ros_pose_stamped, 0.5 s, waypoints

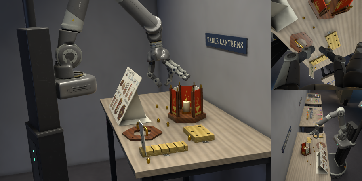R 463 -195 249, 9 -9 -99, 65 -75 13, 13, tips 0 -19 176, 30 125 157, 0 17 178, -30 125 157. Base. Camera -483 -1592 614, 48 85 -23, 86 -50 -6
pose: {position: {x: 0.4632, y: -0.1952, z: 0.2493}, orientation: {x: 0.936, y: 0.346, z: 0.023, w: 0.059}}
gripper: {position: 0.0126}
thumb: {thumb_x: 0.0000, thumb_y: -0.0190, thumb_z: 0.1756}
index: {index_x: 0.0303, index_y: 0.1248, index_z: 0.1569}
middle: {middle_x: 0.0000, middle_y: 0.0169, middle_z: 0.1780}
ring: {ring_x: -0.0303, ring_y: 0.1249, ring_z: 0.1568}
base: {forward: 0.0000, left: 0.0000, turn_left: 0.000}

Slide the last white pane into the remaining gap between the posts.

pose: {position: {x: 0.3120, y: -0.3142, z: 0.2279}, orientation: {x: 0.866, y: 0.497, z: 0.028, w: 0.053}}
thumb: {thumb_x: 0.0000, thumb_y: -0.0188, thumb_z: 0.1755}
index: {index_x: 0.0303, index_y: 0.1249, index_z: 0.1572}
middle: {middle_x: 0.0000, middle_y: 0.0170, middle_z: 0.1779}
ring: {ring_x: -0.0303, ring_y: 0.1242, ring_z: 0.1567}
base: {forward: 0.0000, left: 0.0000, turn_left: -0.001}
